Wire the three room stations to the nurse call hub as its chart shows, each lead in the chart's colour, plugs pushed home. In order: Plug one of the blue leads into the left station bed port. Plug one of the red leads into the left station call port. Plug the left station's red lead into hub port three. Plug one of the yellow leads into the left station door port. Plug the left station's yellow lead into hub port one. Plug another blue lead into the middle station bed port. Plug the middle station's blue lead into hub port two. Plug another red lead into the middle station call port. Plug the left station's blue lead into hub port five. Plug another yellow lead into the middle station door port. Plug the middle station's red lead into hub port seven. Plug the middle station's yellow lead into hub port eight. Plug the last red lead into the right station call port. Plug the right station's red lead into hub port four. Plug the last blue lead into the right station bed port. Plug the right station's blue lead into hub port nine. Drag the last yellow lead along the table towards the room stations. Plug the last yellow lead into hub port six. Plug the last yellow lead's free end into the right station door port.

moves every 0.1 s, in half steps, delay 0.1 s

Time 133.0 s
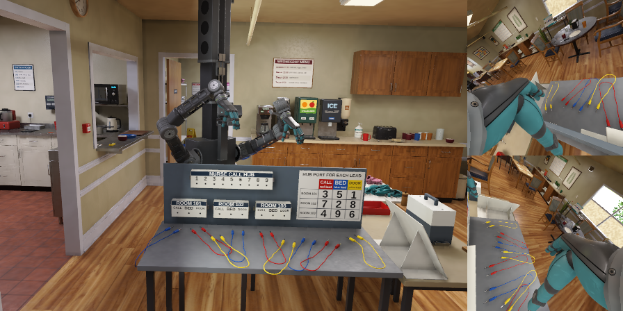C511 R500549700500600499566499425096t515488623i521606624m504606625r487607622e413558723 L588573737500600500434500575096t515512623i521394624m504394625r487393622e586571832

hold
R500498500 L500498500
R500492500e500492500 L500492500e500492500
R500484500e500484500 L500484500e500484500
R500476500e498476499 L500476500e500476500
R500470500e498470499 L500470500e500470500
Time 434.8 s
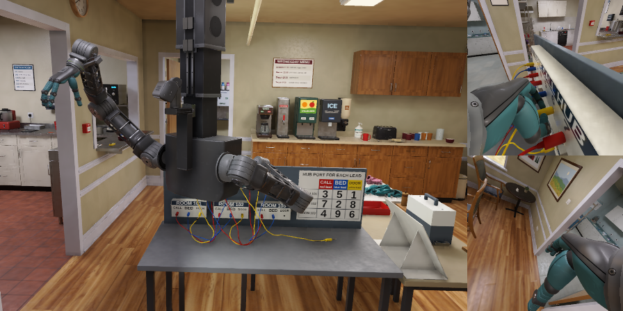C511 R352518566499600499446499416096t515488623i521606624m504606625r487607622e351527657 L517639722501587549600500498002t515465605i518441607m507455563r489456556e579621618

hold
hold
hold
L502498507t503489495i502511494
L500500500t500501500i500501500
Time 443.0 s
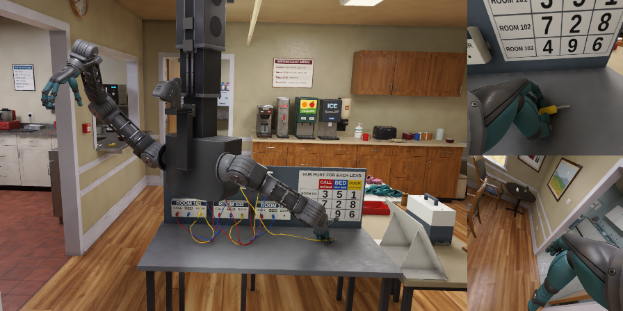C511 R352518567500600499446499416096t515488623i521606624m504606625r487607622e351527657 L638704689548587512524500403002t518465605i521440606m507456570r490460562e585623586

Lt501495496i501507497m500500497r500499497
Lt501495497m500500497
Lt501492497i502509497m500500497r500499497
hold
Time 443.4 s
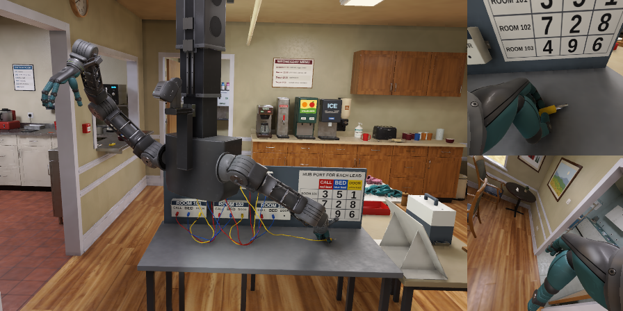C511 R352518567499600499446499416096t515488623i521606624m504606625r487607622e351527657 L638703689548587512524500403002t518465605i518440606m507456566r490459558e585623586

Lt501491496m500499498r500499498
L500502500t501489495i501510495r500498499
hold
Li501511494
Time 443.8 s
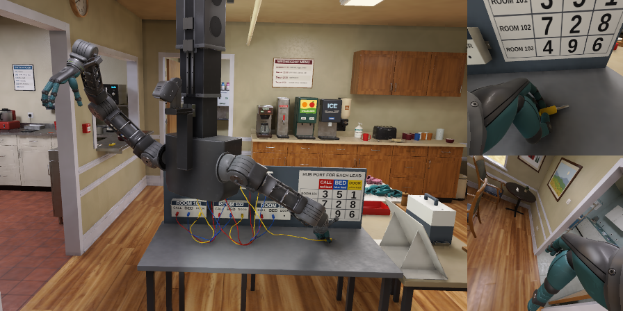C511 R352518567499600499446499416096t515488623i521606624m504606625r487607622e351527657 L638703689548587512524500403002t518465605i519441607m507456563r490458556e585623586

Lt502487493i503512493
Lt502485492i503514492
L497496500t502482490i503517490
L491478498t501484491i501515490
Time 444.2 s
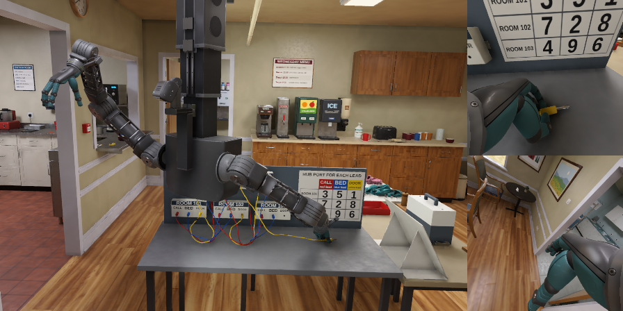C511 R352518567500600499446499416096t515488623i521606624m504606625r487607622e351527657 L638703689548587512524500403002t518465605i520441607m507455563r490457556e585623586

L484464494500494500500t502484491i503516490
L476462488500478500500t501488494i501512493m500499499r500500499
L466470485500464500500t501491496i501510495
L460476483500460500500t501490495i502510494
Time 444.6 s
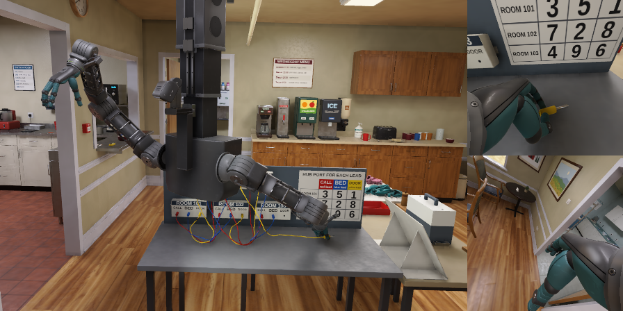C511 R352518567499600499446499416096t515488623i521606624m504606625r487607622e351527657 L635698688547587515530500405002t518465606i518441608m507455563r490457555e587620581

L456476484500458500500t502487493i503512493r500500501
L455476486502458501500t502485491i503514491
L456476484502458501500t503483490i503516489
L456478484502458501500t503481488i502518487
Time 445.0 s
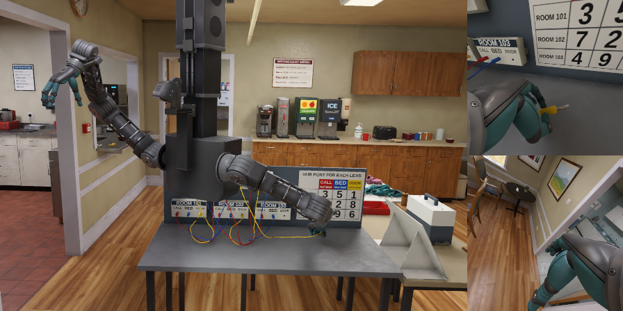C511 R352518567499600500446499416096t515488623i521606624m504606625r487607622e351527657 L626693686542587527556500417002t518465606i520441608m507454562r490457556e588615575

L457478486500458500500t503479487i503520486
L460478488500458500500
L461478491500458500500
L461482494500458503500i504520486
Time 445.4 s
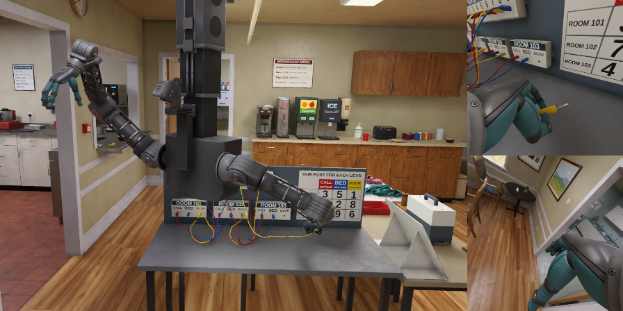C511 R352518567499600500446499416096t515488623i521606624m504606625r487607622e351527657 L617688683532587539577500437002t518465606i519441608m507454562r490457556e588614570

L460482498499460502500t503480487
L462484502500460500500t503482489i503518488
L456482510500460500500t502486492i503514491r500500499
L440480523500464500500t502491495i502510494m500500499
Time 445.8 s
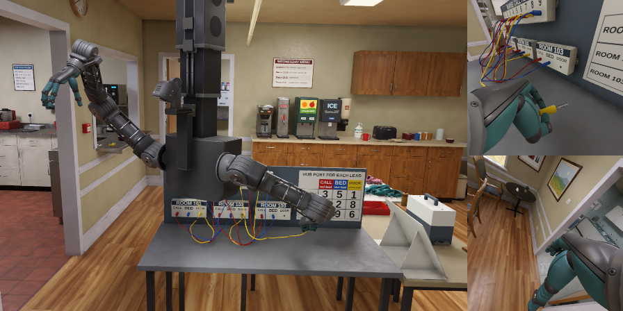C511 R352518567499600499446499416096t515488623i521606624m504606625r487607622e351527657 L608685683519587546592500461002t518465606i518441608m507454562r490457556e588614572

L423478540500466500500
L415480562499470502500m500501500e502512554
L421486577499472502500e499518574
L430492585500476500500
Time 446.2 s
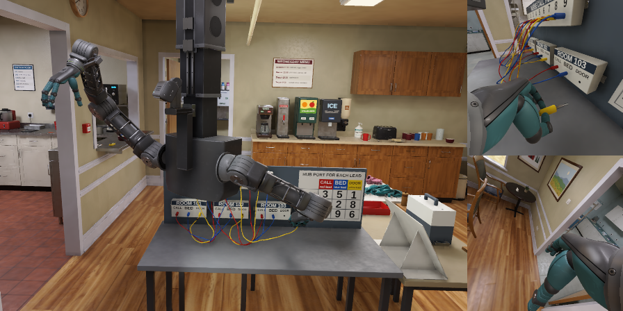C511 R352518567500600499446499416096t515488623i521606624m504606625r487607622e351527657 L593681690507587549599500485002t518465606i518441608m507455561r490457555e588616579

L442500580500480500500
L465510567500488500500
L487516551
L498512527
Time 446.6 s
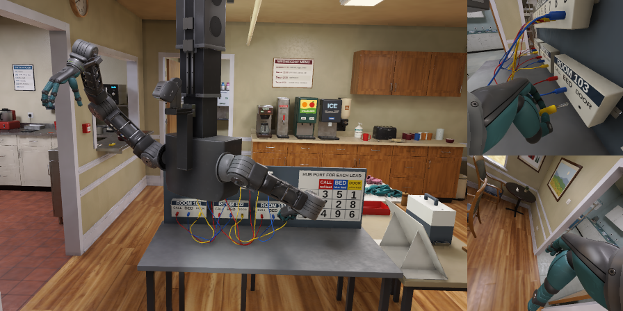C511 R352518567500600499446499416096t515488623i521606624m504606625r487607622e351527657 L581680707500587550600500499002t518465606i518441608m507455562r490457555e586620596

hold
hold
L500500500
hold
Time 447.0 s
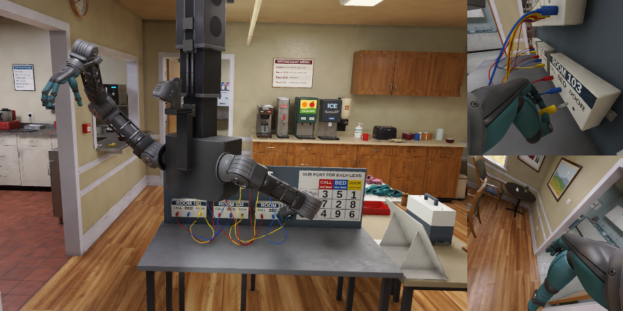C511 R352518567500600499446499416096t515488623i521606624m504606625r487607622e351527657 L581682710500587550600500499002t518465606i518441608m507455562r490457555e585621599

hold
hold
hold
hold
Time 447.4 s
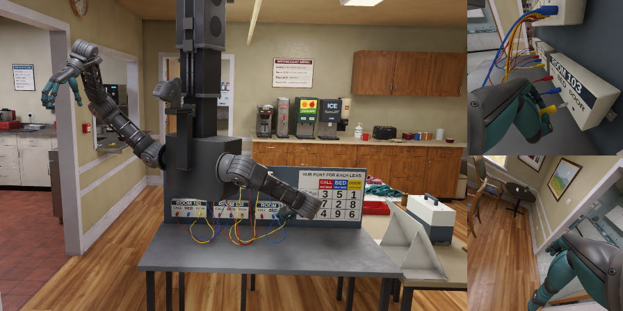C511 R352518567500600499446499416096t515488623i521606624m504606625r487607622e351527657 L581682710500587550600500499002t518465606i518441608m507455562r490457555e585621599

hold
hold
hold
hold
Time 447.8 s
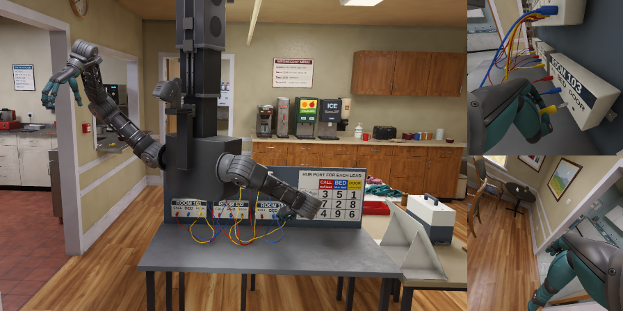C511 R352518567499600499446499416096t515488623i521606624m504606625r487607622e351527657 L581682710500587550600500499002t518465606i518441608m507455562r490457555e585621599

hold
hold
hold
L505506504
L508514506
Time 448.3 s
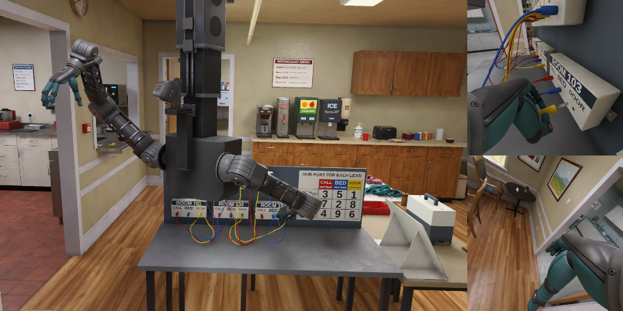C511 R352518567499600499446499416096t515488623i521606624m504606625r487607622e351527657 L581682710500587550600500499002t518465606i518441608m507455562r490457555e585621599

L508516509
L508516506500502500500
L505510509
L502504510
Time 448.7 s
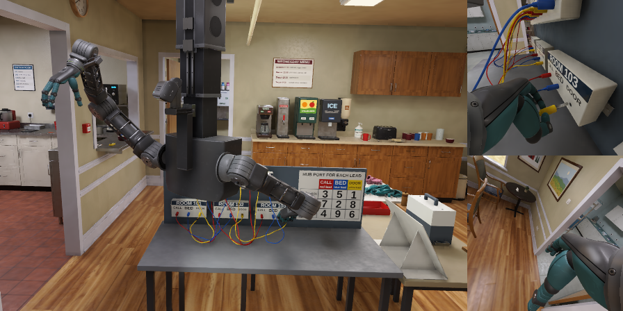C511 R352518567500600500446499416096t515488623i521606624m504606625r487607622e351527657 L582685712500587550600500499002t518465606i518441608m507455562r490457555e584622602

L500500510
L501500508
L501496506
L499492504
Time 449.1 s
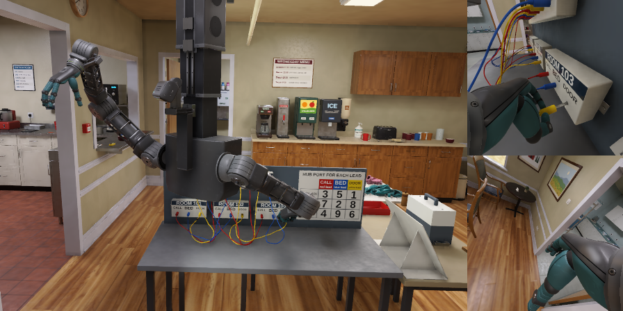C511 R352518567500600499446499416096t515488623i521606624m504606625r487607622e351527657 L583686713501587550600500498002t518465606i518441607m507455562r490457555e583623604

L499492502
L499492502
hold
hold
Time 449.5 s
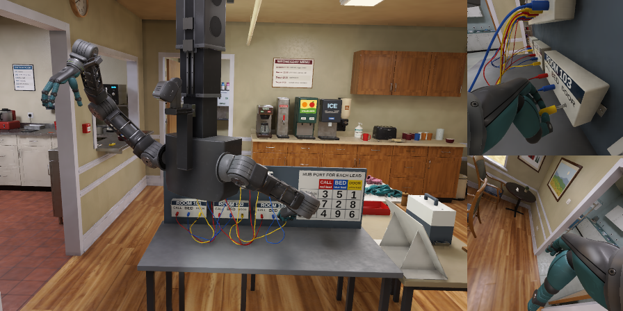C511 R352518567499600499446499416096t515488623i521606624m504606625r487607622e351527657 L583684714501587550600500498002t518465606i518441608m507455562r490457555e584622604

hold
hold
Lt501491496m500500501r500500501
hold
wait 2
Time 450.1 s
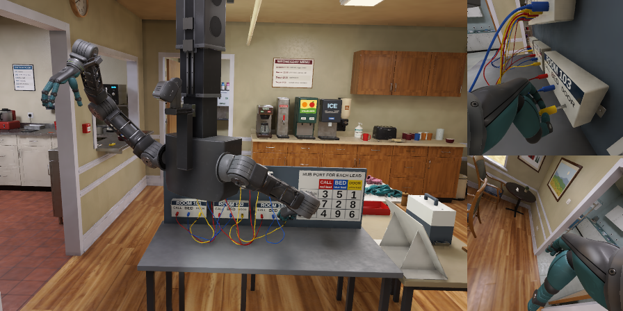C511 R352518567499600499446499416096t515488623i521606624m504606625r487607622e351527657 L583684714501587550600500498002t518465606i518441607m507455563r490457556e584622604

L500498503
L502498507
L501498511
L501500514
L502498517t501490495i502511493
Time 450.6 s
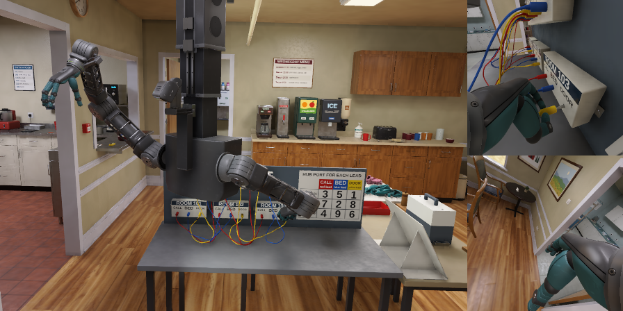C511 R352518567499600499446499416096t515488623i521606624m504606625r487607622e351527657 L583684715500587550600500498002t518465606i518441607m507455563r490457556e583622605

L502498520t502488494i503513492
L502496523t502486492i503515490
L502496525t503484491i503517489
L505496522t503481489i501519486
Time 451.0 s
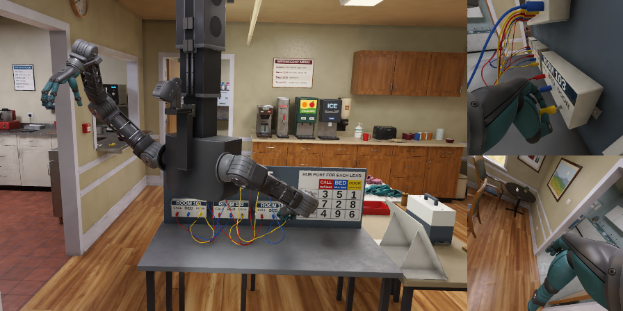C511 R351518566499600499446499416096t515488623i521606624m504606625r487607622e351527657 L583684717500587550600501499002t517465606i521440608m507455563r490457556e583622608

L505496525t505480488i503521485
L506496528
L503494531t505480488i504520487
L503494534
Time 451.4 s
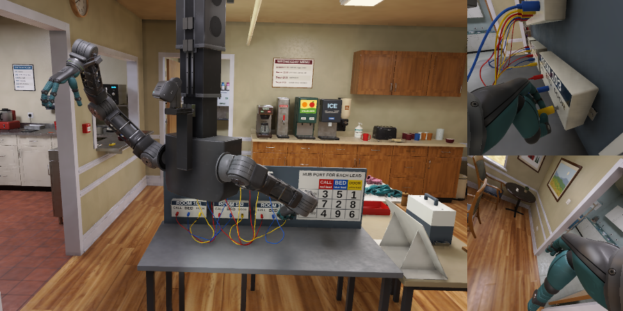C511 R351518566499600499446499416096t515488623i521606624m504606625r487607622e351527657 L583684719500587549600501499001t515464605i518440607m507455563r490457556e582622611

L503494534
L502496525
hold
hold
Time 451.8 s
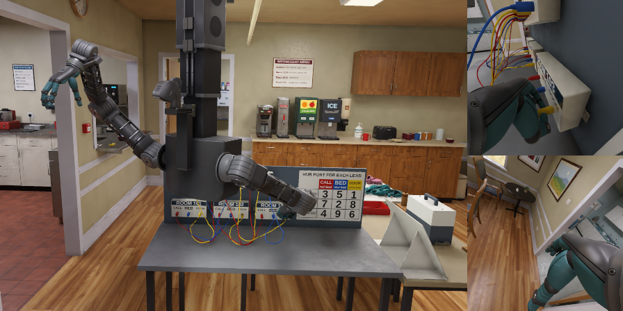C511 R351518566499600499446499416096t515488623i521606624m504606625r487607622e351527657 L583684721500587549600501499001t515464605i518440608m507455563r490457556e581622614

hold
hold
L501498508t502489495i502511494
L501500498t500500501i500501500
L500500497t500502500i500498500
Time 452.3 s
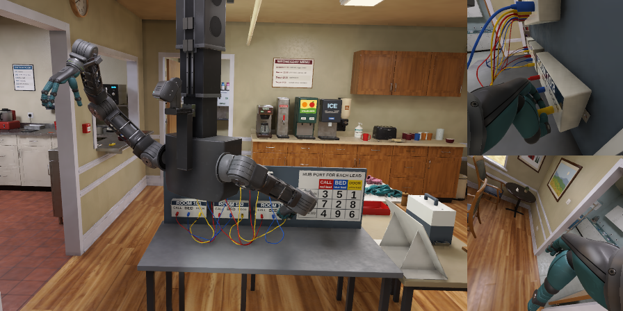C511 R352518566499600499446499416096t515488623i521606624m504606625r487607622e351527657 L583684721500587550600500499001t515464605i518440608m507455563r490457556e581622613

L500502497t500505501i500496500
Lt500505501i500496499
Lt500503501
Lt501502500i499498500m500501504r500502504
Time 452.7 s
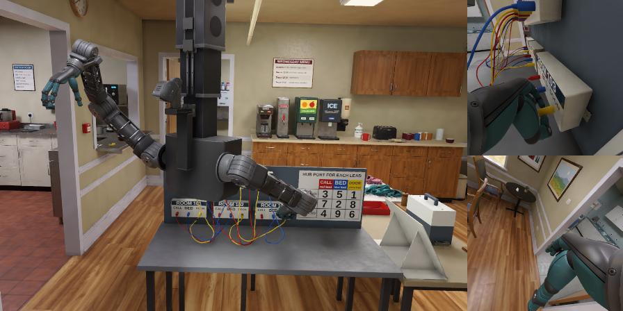C511 R352518567499600499446499416096t515488623i521606624m504606625r487607622e351527657 L583684721501587550600500498008t515469606i518436607m507455563r490457556e581622612

Lt502502500m500502507r500503506
L501498498m500501508r500503507
L500496497m500500506r500501505
L499494494m499499504r500500504
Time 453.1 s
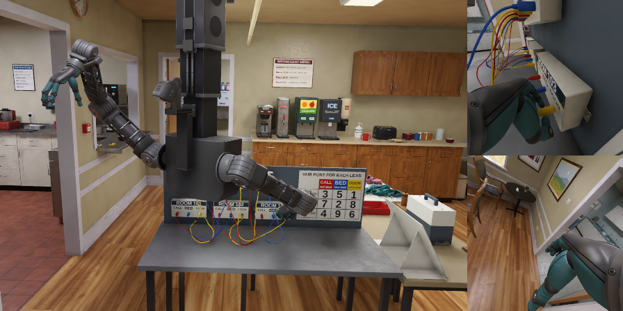C511 R352518567499600499446499416096t515488623i521606624m504606625r487607622e351527657 L583684721501587550600500498010t517471606i517435608m507457570r490460563e581622612

L499488492m499500503
L501478486t500506500i499494500
L502462473t498515505i497483506m500500501
L502452457t499518513i497476517
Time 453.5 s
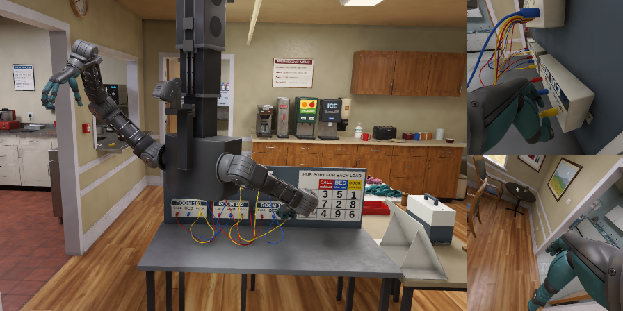C511 R352518567499600500446499416096t515488623i521606624m504606625r487607622e351527657 L583680718501587550600500498015t517474606i517431608m506457574r490460565e583621609

L500448438t499525517i499467514
L500448425t500528511
L499450419t501521504
L501450420t499511499
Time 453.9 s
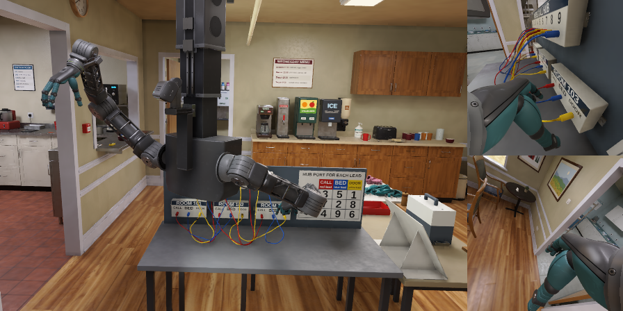C511 R352518567499600500446499416096t515488623i521606624m504606625r487607622e351527657 L583670705501587550600500498065t516506624i515396624m506457574r490460566e588617595

L499452419t499503499i500499500
L499450419
L500452418
L501450420
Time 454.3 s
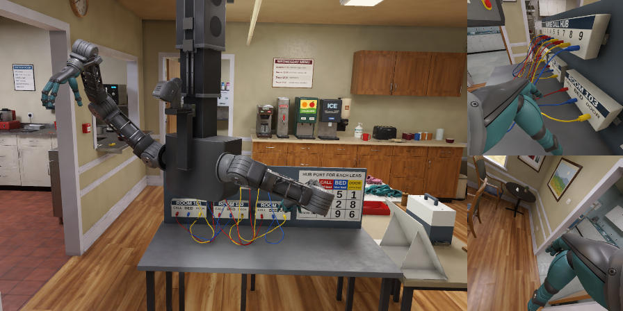C511 R352518567499600500446499416096t515488623i521606624m504606625r487607622e351527657 L583660689501587550600500498071t515512623i515394623m506457574r490460566e591608577

L499450419
L499450419
L500452418
L501452420
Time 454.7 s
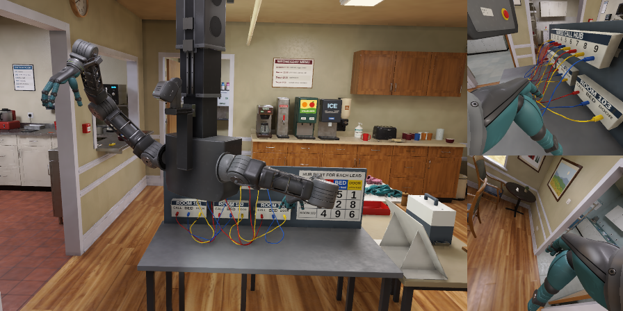C511 R352518567499600500446499416096t515488623i521606624m504606625r487607622e351527657 L583649672501587550600500498072t515512623i515394624m506457574r490460566e590596561

L499450419
L499450419
L500450418
L500454425
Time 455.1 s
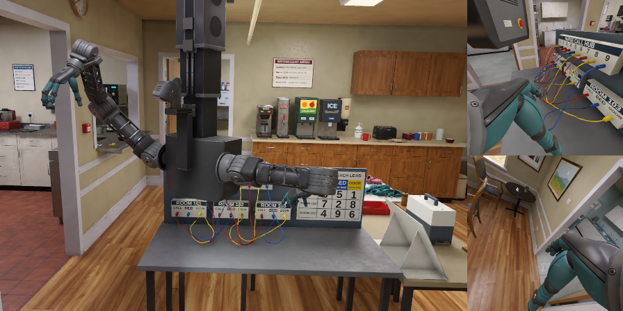C511 R352518567499600500446499416096t515488623i521606624m504606625r487607622e351527657 L582639655501587550600500498072t515512623i515394624m506457574r490460566e585580547

L499470450
L499488479
L500498497
hold
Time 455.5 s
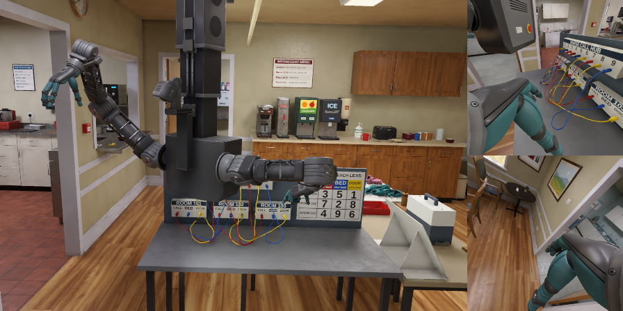C511 R352518567499600500446499416096t515488623i521606624m504606625r487607622e351527657 L582634646501587550600500498072t515512623i515394624m506457574r490460566e579570539

hold
hold
hold
hold
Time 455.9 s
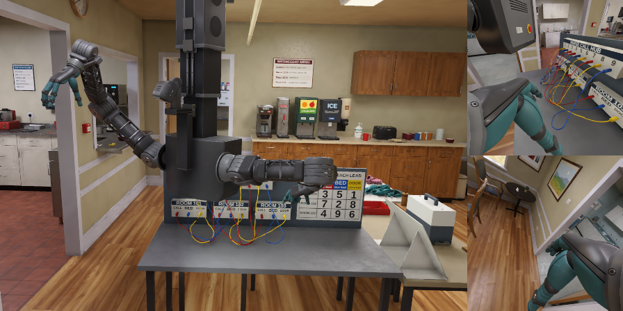C511 R352518567499600500446499416096t515488623i521606624m504606625r487607622e351527657 L582634647501587550600500498072t515512623i515394624m506457574r490460566e579570539

hold
hold
hold
hold
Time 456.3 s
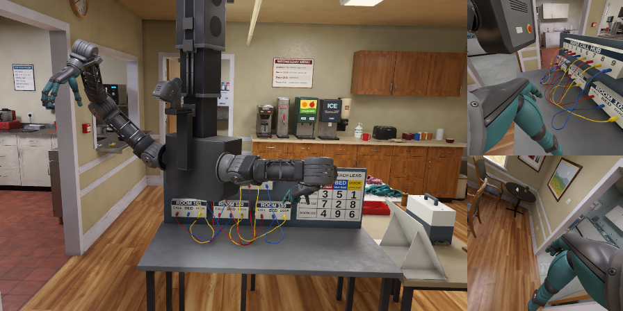C511 R352518567500600499446499416096t515488623i521606624m504606625r487607622e351527657 L582634647501587550600500498072t515512623i515394624m506457574r490460566e579570539

hold
hold
hold
hold
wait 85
done
